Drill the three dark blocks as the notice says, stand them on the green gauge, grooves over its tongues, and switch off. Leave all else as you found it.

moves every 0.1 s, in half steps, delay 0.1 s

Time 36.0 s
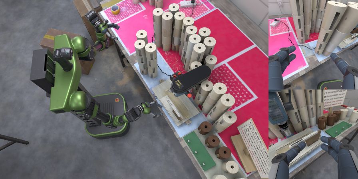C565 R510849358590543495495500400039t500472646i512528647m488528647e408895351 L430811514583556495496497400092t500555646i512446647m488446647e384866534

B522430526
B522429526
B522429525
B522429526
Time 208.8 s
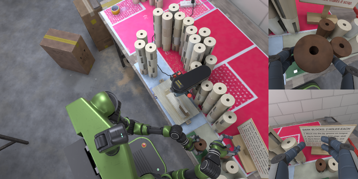C565 R605794292585542531534500406040t500471645i512528647m488528646e515840243 L573863297569572502509494401075t500546645i512454646m488455646e448843330

L515504481
hold
hold
hold
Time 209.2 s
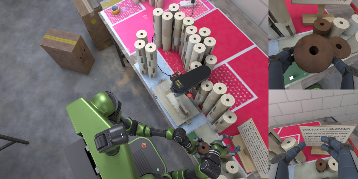C565 R605793292585542531534500406040t500471645i512528647m488528646e515840243 L576865294570571503504500400075t500546645i512454646m488455646e453842328

hold
hold
R496498502
R495498503 L496496505
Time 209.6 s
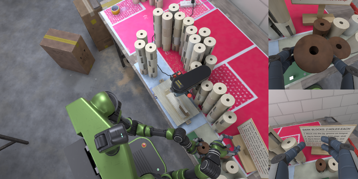C565 R605793292585542531534500406040t500471645i512528647m488528646e515840243 L576865294570571503504499400075t500546645i512454646m488455646e453842328

hold
hold
L497498500501500498500
hold
